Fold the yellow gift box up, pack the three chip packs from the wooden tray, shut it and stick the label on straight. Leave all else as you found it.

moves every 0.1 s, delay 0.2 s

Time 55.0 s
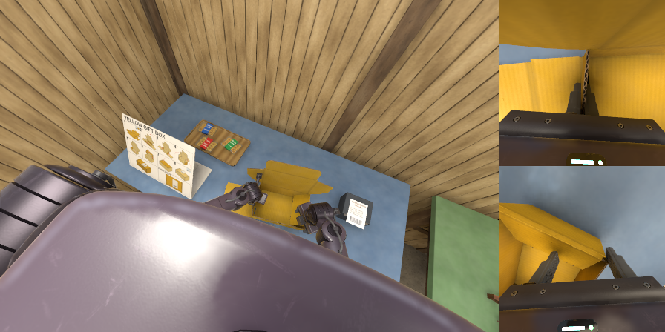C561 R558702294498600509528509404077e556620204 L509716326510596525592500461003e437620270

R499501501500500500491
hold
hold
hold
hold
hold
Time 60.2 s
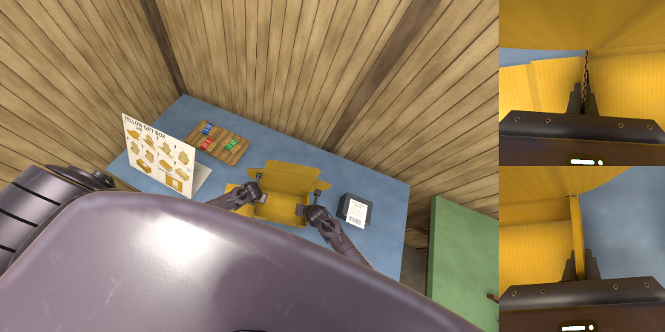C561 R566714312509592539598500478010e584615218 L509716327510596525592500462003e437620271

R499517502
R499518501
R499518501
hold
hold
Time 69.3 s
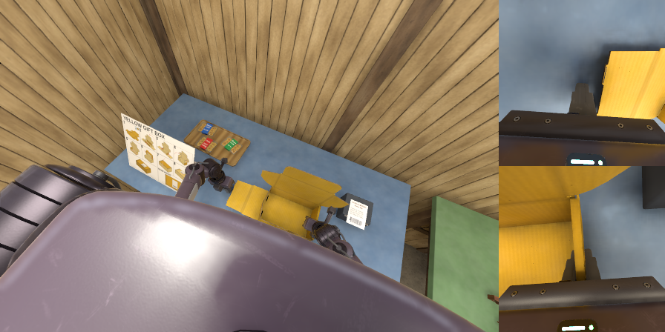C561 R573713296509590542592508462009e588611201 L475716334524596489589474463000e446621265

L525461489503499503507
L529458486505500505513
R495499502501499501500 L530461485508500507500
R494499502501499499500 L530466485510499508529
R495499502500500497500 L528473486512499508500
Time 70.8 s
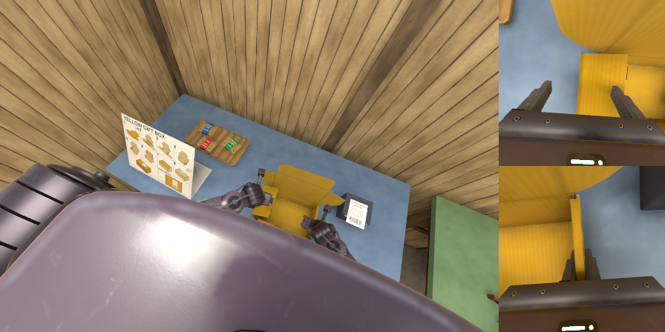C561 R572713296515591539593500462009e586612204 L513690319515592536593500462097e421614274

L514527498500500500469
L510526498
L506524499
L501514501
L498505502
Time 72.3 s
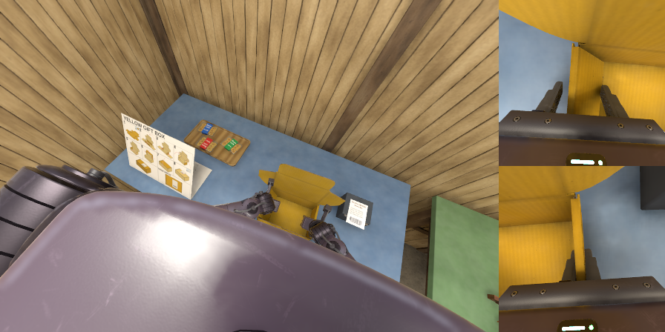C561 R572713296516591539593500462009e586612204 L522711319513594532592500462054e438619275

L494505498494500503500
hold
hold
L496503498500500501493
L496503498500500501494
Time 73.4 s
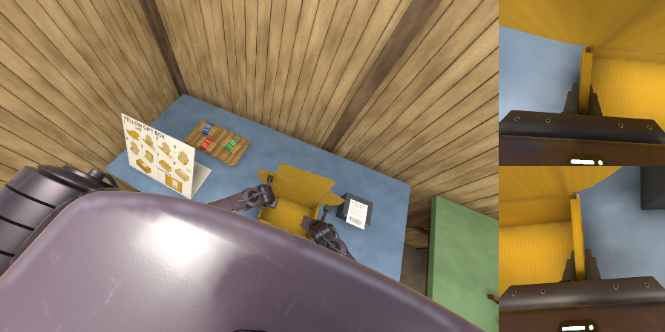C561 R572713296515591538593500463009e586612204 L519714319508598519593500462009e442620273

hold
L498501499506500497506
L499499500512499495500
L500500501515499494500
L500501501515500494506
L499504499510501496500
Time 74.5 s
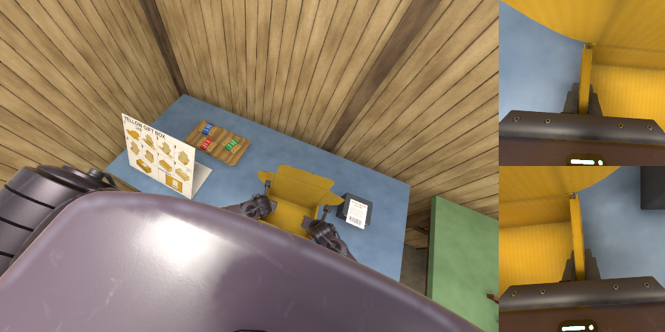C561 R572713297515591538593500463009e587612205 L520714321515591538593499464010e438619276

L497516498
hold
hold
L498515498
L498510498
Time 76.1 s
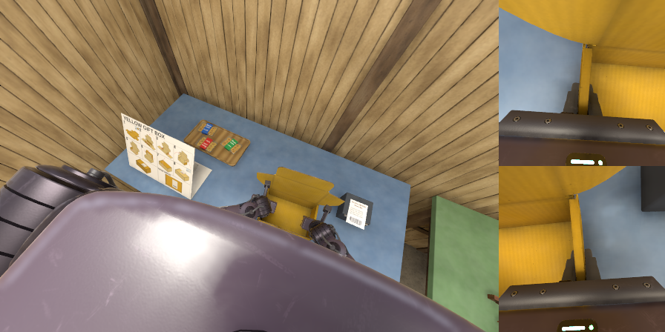C561 R572713296515590540593501464009e587612203 L519713320514591538593500464009e436619276

L498479495498499500500
L497461494495500502500
L495453493494500502500
R498500502 L493456496493500502505
R490500516501499499500 L485470509494499502500
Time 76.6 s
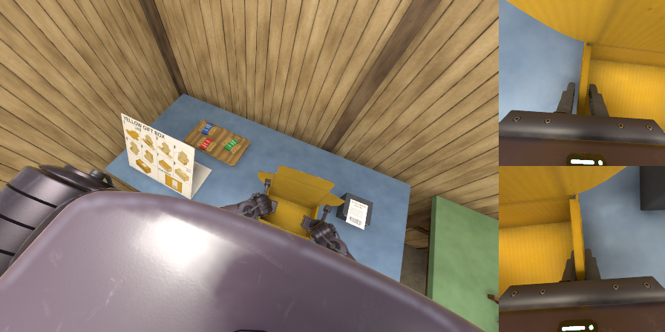C561 R572713296515591539593500462009e586612204 L519704318513593535594500465022e432618274

R482500533501498499500 L477486524497497502506
R478500541500497499500e486510535 L472494531497497501500
R478500542501497500500e485508537 L470495532497497501505
R478500541501497500500e483506536 L470495531498497501500
R478500539 L472494530498497501506
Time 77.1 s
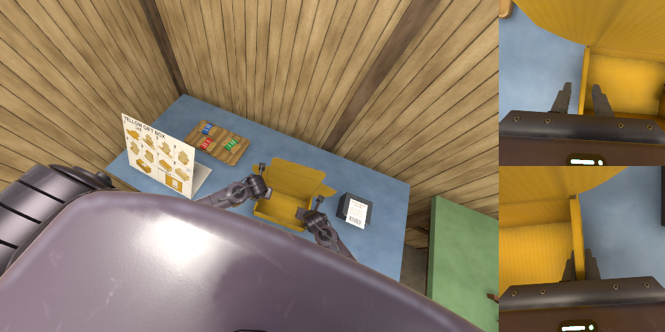C561 R566713309515591539594500465009e582616214 L510690326509596526595499468033e428618268

R479500539501498500500 L472494529497497501500
R479500538501497500500 L472494530497497501506
R481500535501497500500 L475495528498497501500
R484500530501498499500 L479495523499498501500
R489499521 L485496515499499500500
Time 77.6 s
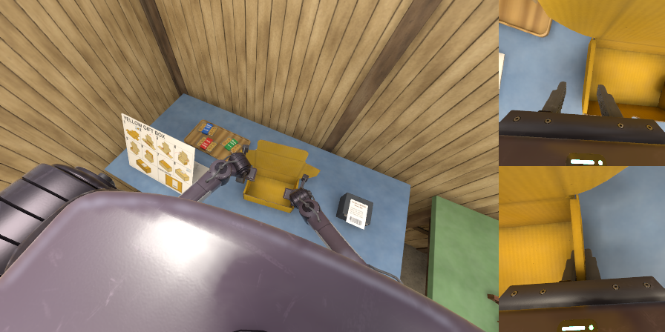C561 R555713331512591540596500470009e571617235 L494688342507597522596499473050e433619263

R493499512501499500500 L491497509499499500500
L496498503
R500499500
hold
hold
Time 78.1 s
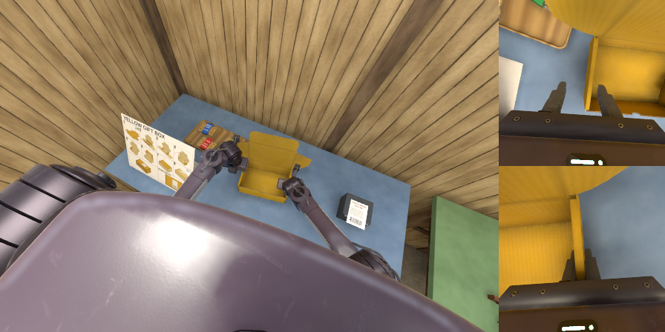C561 R549713340511591540596500473009e565615244 L487686350506598520597499475050e438620263

hold
hold
L501499499
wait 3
B499502498
B498507492
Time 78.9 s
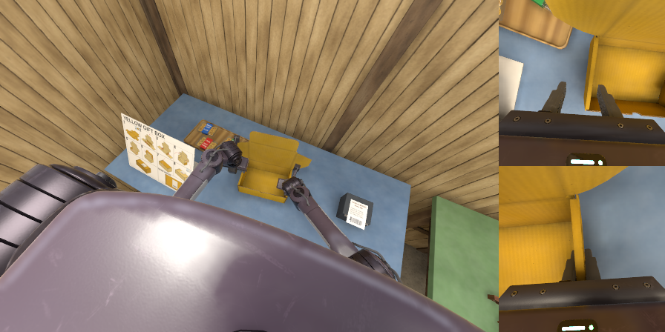C561 R549713341511591540596500473009e565615244 L487686350506598520597499476050e437620263

L500499499 B495514483
B492522474
B490529466
R498499499 B488536458
B487542450
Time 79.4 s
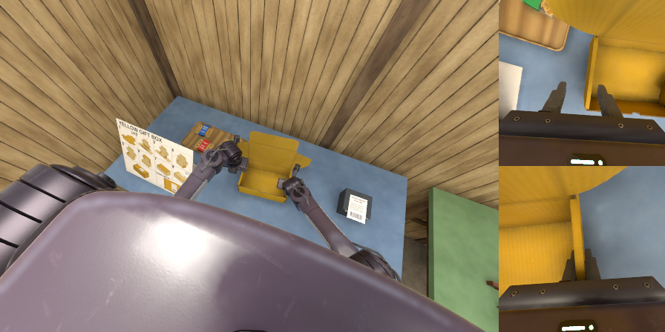C561 R548713341511591540596500473009e565615245 L486686350505598520597500476050e437620262

B485548444
B484552439
B483556434
B483560430
B482562428
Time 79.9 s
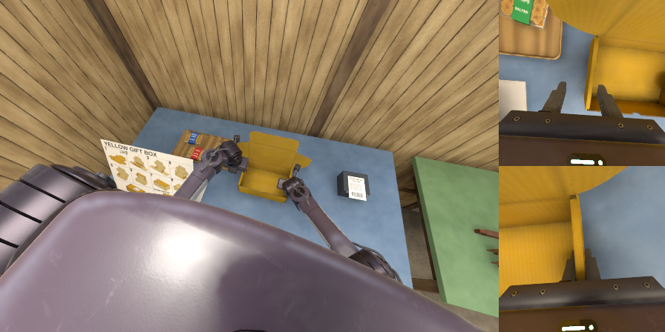C561 R549713341511591540596500473009e567615246 L487686350505598520597500476050e439620262

B481563426
B481563426
B481563426
B482562428
B483559431
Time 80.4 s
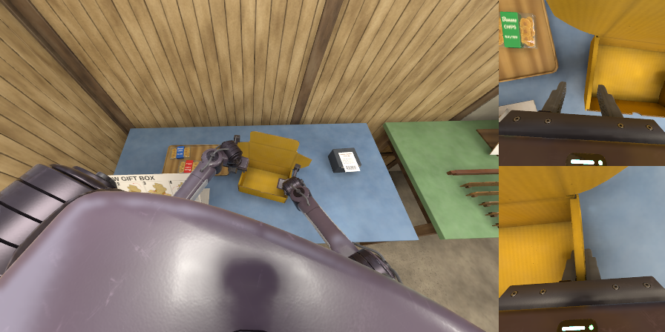C561 R549713341511591540596500473009e568615247 L487686350506598520597499476050e440620262

B484555435
B484551440
B485547446
B487541452
B489534459
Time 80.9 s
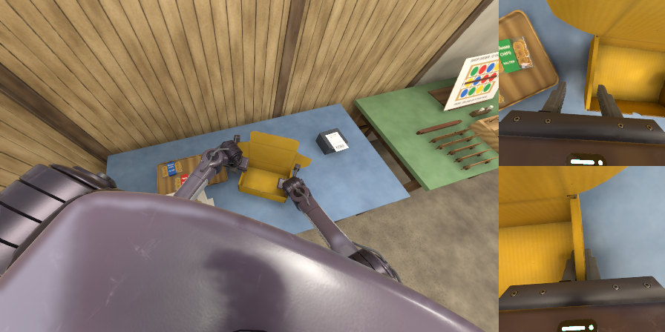C561 R550713341511591540596500473009e568615246 L487686350506598520597499476050e440620262

R501500499 B491527467
B493520476
B496513485
hold
hold
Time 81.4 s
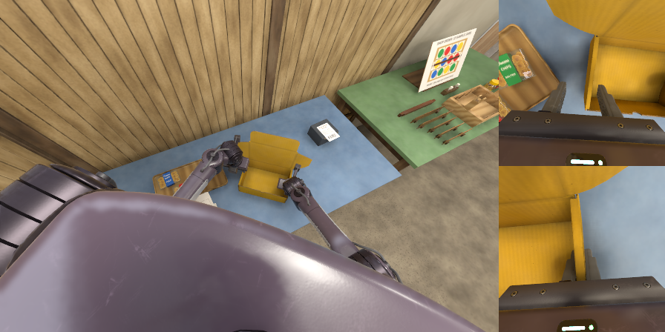C561 R550713341511591540596500473009e566615245 L488686350506598520597499476050e439620263

hold
hold
hold
hold
hold
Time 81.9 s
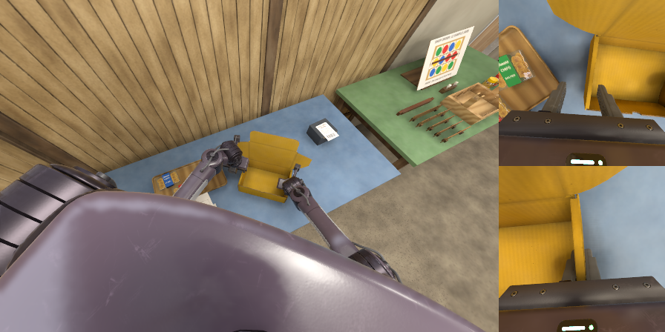C561 R549713341511591540596500473009e564615245 L487686350506598520597499476050e437620264

hold
hold
R501499501500500500510 L489503502500508500506
R502499504501500500513 L478507505500515500512
R503499506 L474508506500518500500
R502496505 L474508506500518500518
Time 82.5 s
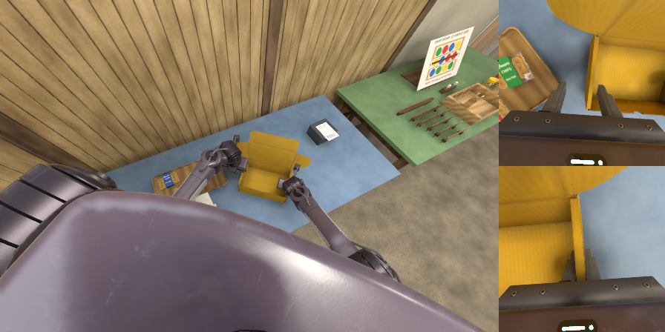C561 R549713341511591540596500473009e564615245 L485687351506598519596499471050e437620263

R500479500498500501500 L475508506500518500500
R498463494496500501500 L475508505500518500506
R499459492495501501500 L475507505501517500500
R500464492494501502500 L475507505501517500506
R503472494494500502500 L474508506500518500500
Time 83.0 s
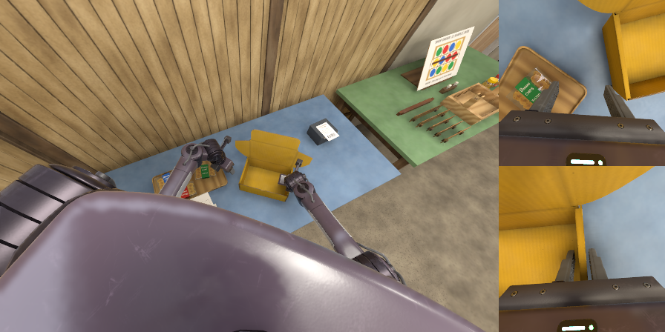C561 R549705342510592538596500473022e568616242 L471692354513598516580499440074e434619266

R506480494494500501500 L474508506500518500506
R514487492494500501500 L474508506500517500500
R523491487494500502500 L474508505500517500506
R534494482494500502500 L475507505500518500500
R538495481495500501500 L476507504500518501506
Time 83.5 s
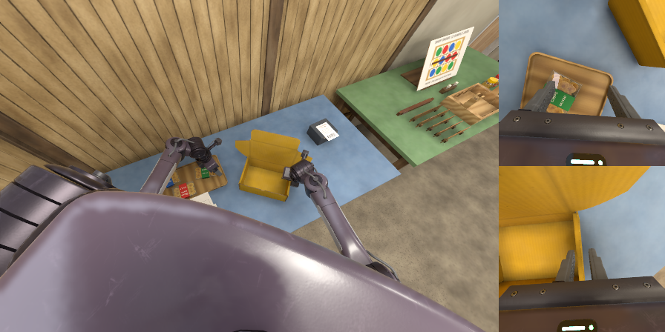C561 R552691339508596527596500473022e569617238 L457697358518598511556499417086e426616275

R525498487497500501500 L477506504501516501500
L480505504501513500500
L485504503500509500500
L491502501500505500500
R501499499 L497500499500503500500
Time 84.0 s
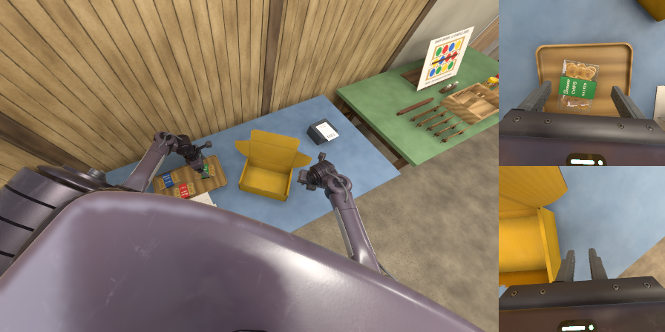C561 R565689332505598520596500473022e569618234 L443701361520598506528500404098e419610284

hold
hold
hold
hold
hold
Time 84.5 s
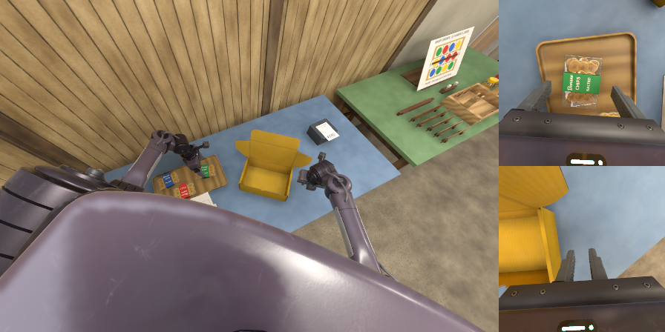C561 R566689332506598520596500473022e569618233 L441702362520598504522500403098e419609286

R499499499
hold
hold
hold
L501516498500501500496
L502532498500502500495
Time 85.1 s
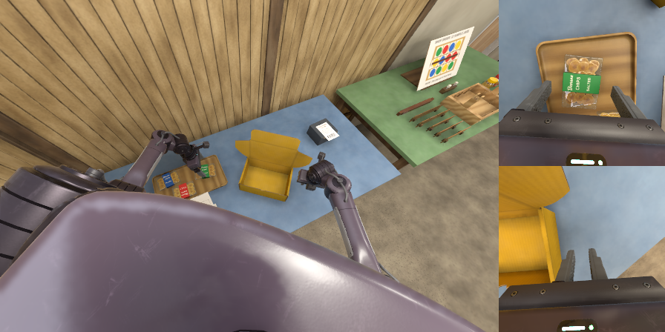C561 R565689332506598520596500473022e569618233 L441702362520598504522500403098e419609286

L502531499
L501521500
L500510498
L500502498
hold
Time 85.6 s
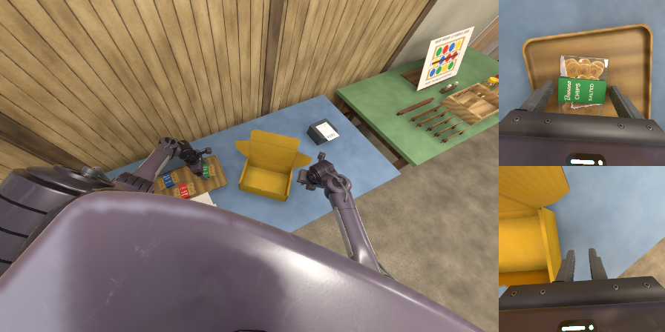C561 R565689332506598520596500473022e569618233 L442714362521598504521499402093e424609292

L500498498500500501479
hold
L501499499
hold
hold
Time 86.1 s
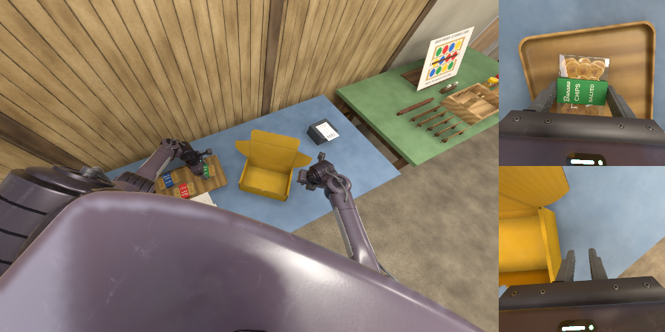C561 R565689332506598520596500473022e569618233 L442715362520598504521500402077e424609292

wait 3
L501499498
hold
hold
L501481498
L501465498500499500500
L501465499501494500500
L503475499500488499500
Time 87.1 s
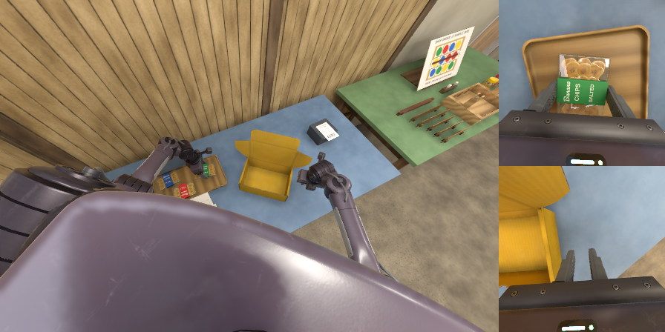C561 R565689332506598520596500473022e569618233 L442710361520598504521500402077e423609290

L507482499500485499500
L510484499500484500500
L514485498500483500500
L517486497500483500500
L520487496500483500500e515510487
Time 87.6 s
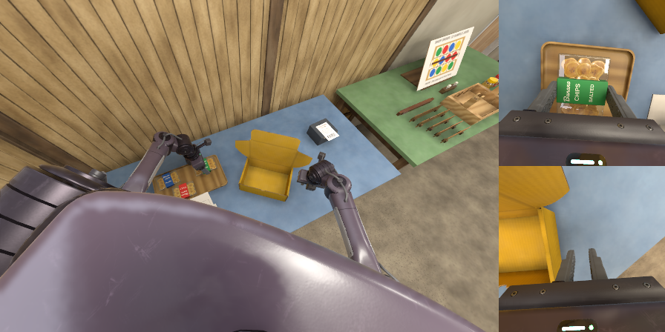C561 R565689332506598520596500473022e569618233 L445698361519598509544500410077e420611282

L523487496500483500500
L526489495500484500500
L527490495500484501500
L529492495500483501500
L531492494500483500500
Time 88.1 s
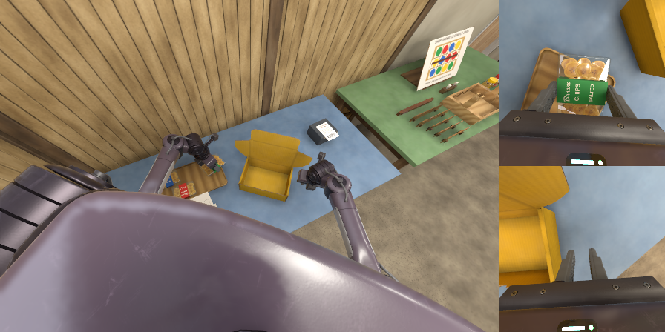C561 R565689332506598520596500473022e569618234 L457692360515598514571500429077e427616274

L532493493501483500500
L533494494501483500500
L533496494500484500500
L534497493500484500500
L534498493501487500500
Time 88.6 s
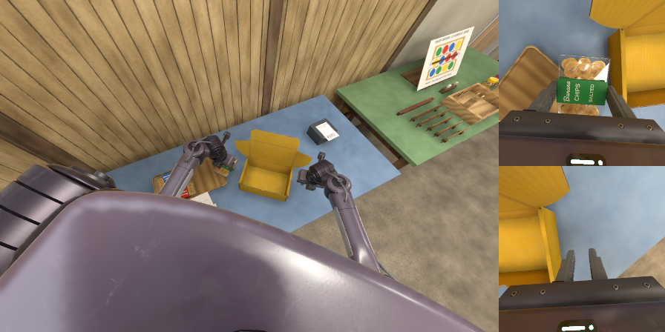C561 R565689333506598520596500473022e569618234 L475689357509598519590500456077e435619268

L535498493501491500500
L538499491
L542501489500499499500
L546502489
L549502488500500500500
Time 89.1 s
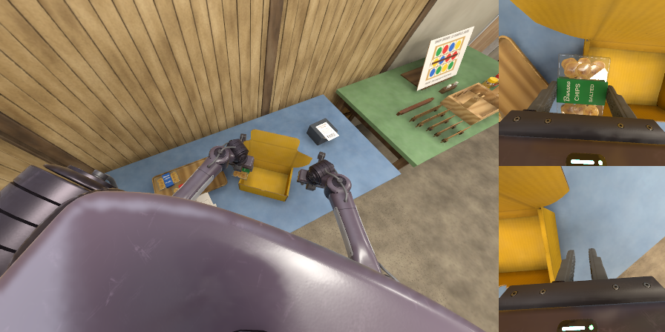C561 R565689333506598520596500473022e569618234 L494688353505598520596500472077e439620270

L546502488
L540503489
L528502492
L517500495
L508499497
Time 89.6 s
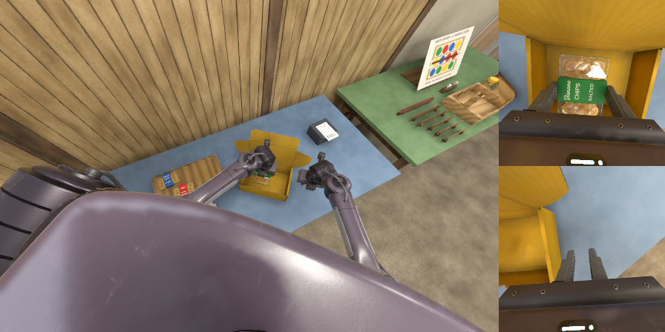C561 R565689332505598520596500473022e569618234 L518690347505598520596500472077e448619277

hold
hold
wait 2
L498500499
hold
L499499500
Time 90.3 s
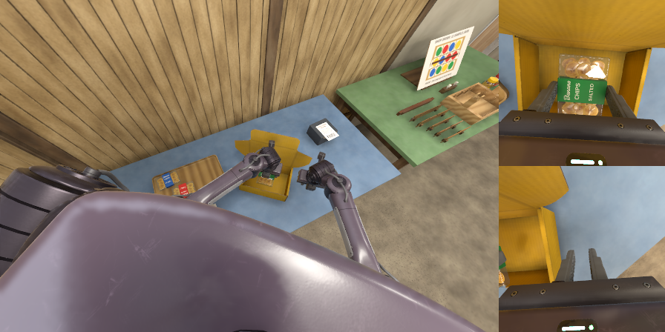C561 R565689332505598520596500473022e569618233 L521691347506598520596500472077e450619278

hold
hold
L501521502
L502543504
L502545504
L501536503
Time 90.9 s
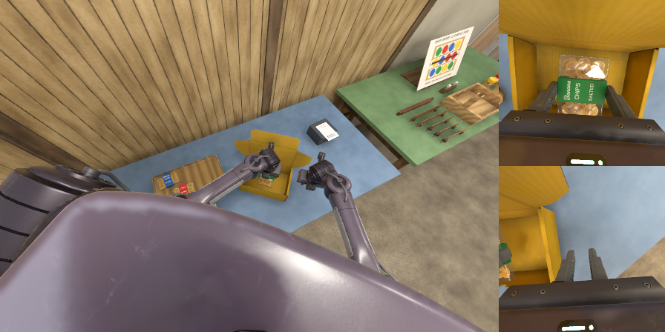C561 R565689333506598520596500473022e569618234 L521697348505598520596500473077e452619280

L500528501
L500521499500500500515
L499511498
hold
hold
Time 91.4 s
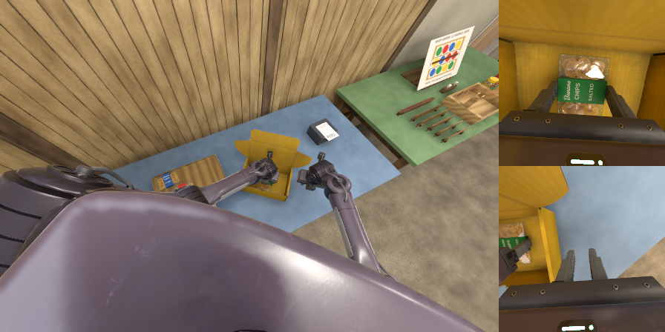C561 R565689332505598520596500473022e569618233 L522714349505598520596500473078e460616285

hold
hold
hold
hold
L500479499
L499458500
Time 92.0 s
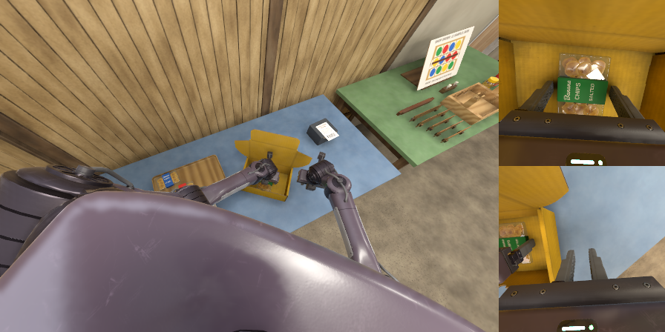C561 R565689332505598520596500473022e569618233 L522715349505598520596500473092e460616285

L495449500
L490451500
L484465502
L479480504
L468489508e485501495
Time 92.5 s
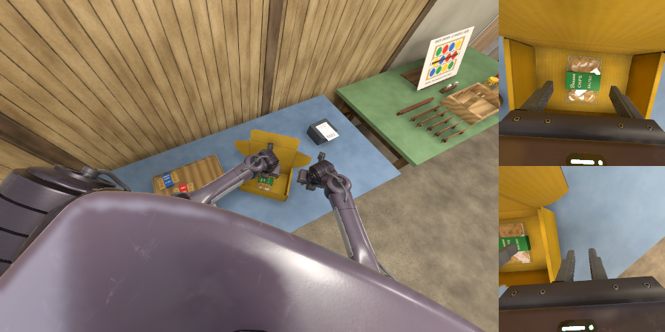C561 R565689332505598520596500473022e569618234 L520695349506598520596500473092e452619280

L458493512
L450496513
L447496512
L448497509500501500500
L453499505500504500500
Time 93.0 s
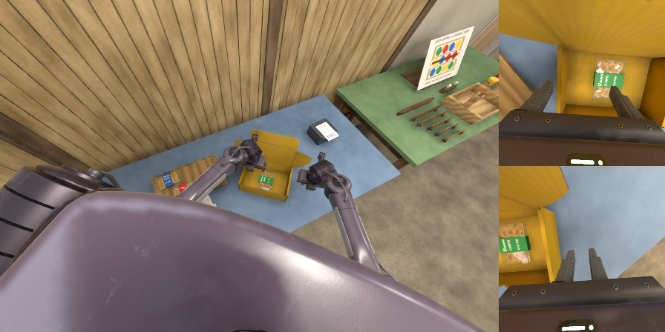C561 R565689332505598520596500473022e569618233 L501689354505598520596500473092e443620274

L458500500500509500500
L460501497500513500497
L460502495500515500500
L460503494500516500500e484496498
L459504492500516500500
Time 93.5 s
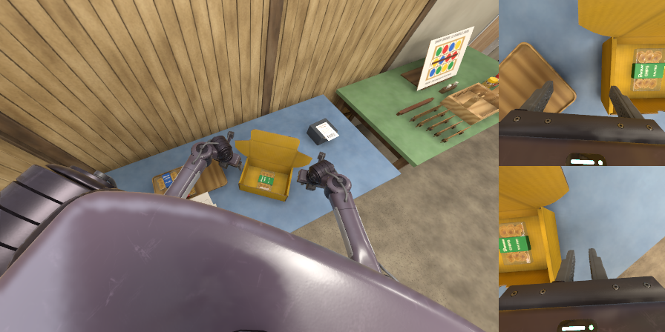C561 R565689332506598520596500473022e569618234 L476689357508598519592500460092e436620267

L459505490500516500500
L460507487500516500500
L459508485500516500500
L459509483500516500500
L459510481500515500500
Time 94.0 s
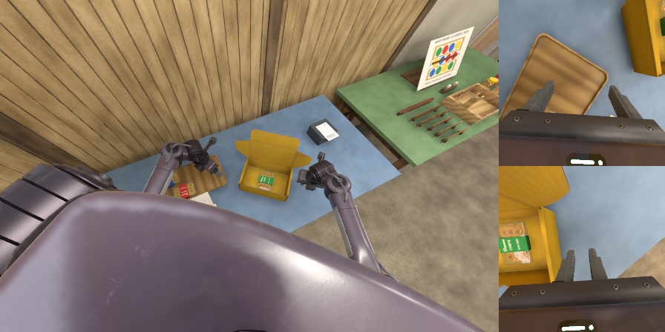C561 R565689332506598520596500473022e569618234 L454692352514598516575500434089e426617264

L460511479500515501500
L462512477500516501500
L466512477500514500500
L471510479500512500500
L479507484500508500500
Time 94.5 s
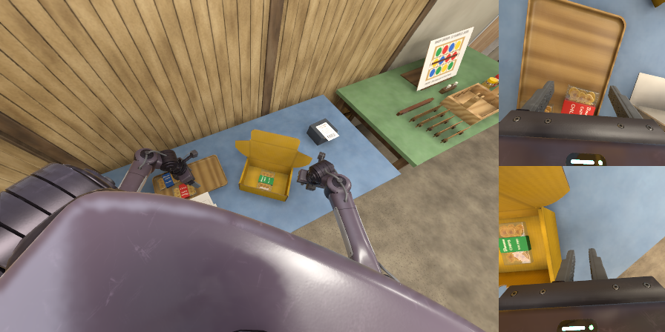C561 R565689333506598520596500473022e569618234 L432698342517598511552500415089e412611261

L488504490500505500500
L495501495
hold
hold
hold
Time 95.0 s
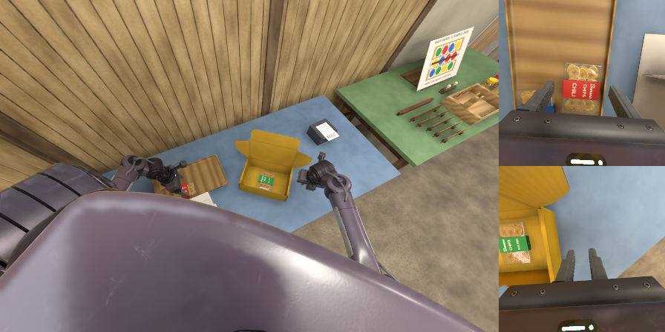C561 R565689333506598520596500473022e570618234 L422702335519598508539500408089e406607259

hold
L501499498
L502499498
hold
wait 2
L500512499500500500497
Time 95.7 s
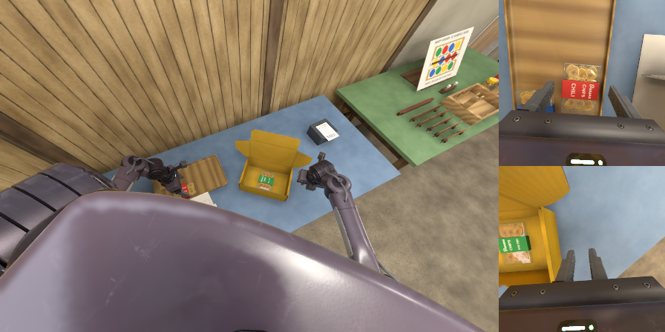C561 R565689333506598520596500473022e569618234 L422702335519598508540500408089e406607259

L500523500
L501523501
L500516501
L499509501
L499504502
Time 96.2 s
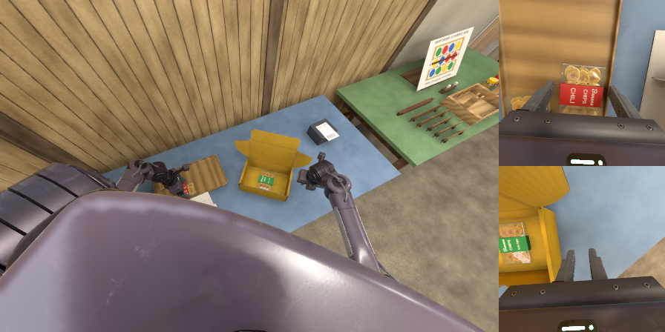C561 R565689333506598520596500473022e570618234 L422711336519598508540499408087e408608262

L499502504
L498503503
L499505502
L500505501
hold
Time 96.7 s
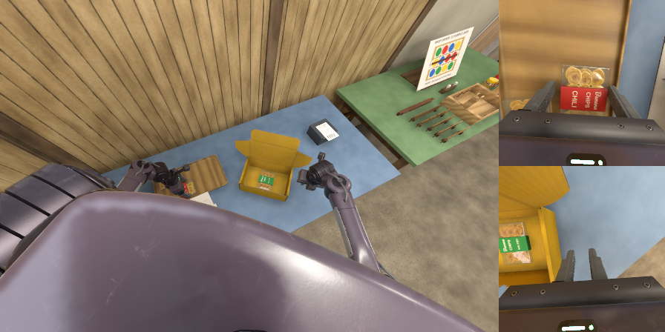C561 R565689333506598520596500473022e569618234 L421714338519598508540500408086e409609265

L500500498
L500499498501500500486
hold
L501499499
hold
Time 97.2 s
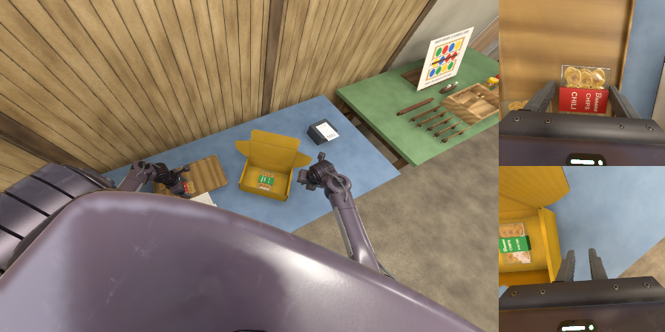C561 R565689333506598520596500473022e569618234 L421715338519598508540500408086e410609266

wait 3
L500499499500500500494
hold
hold
L500483499e498500494
L501468499
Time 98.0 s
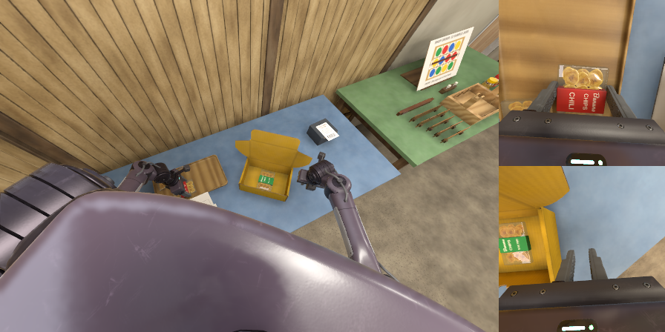C561 R565689333506598520596500473022e569618234 L421715338519598508540500408077e410609266

L503468499500496500500
L505476501500491500500
L512481504500488500500
L519483508500486500500
L527484511500485500500
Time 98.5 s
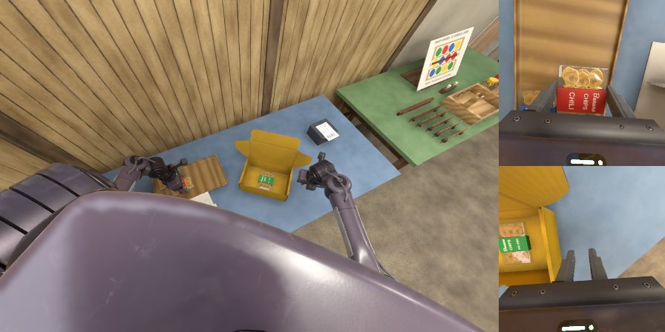C561 R565689333506598520596500473022e570618234 L422702339518598510548500412077e408608260

L533485513500485500500
L539486514500485500500
L543488515500486500500
L547489516500486500500
L549489516500485500500
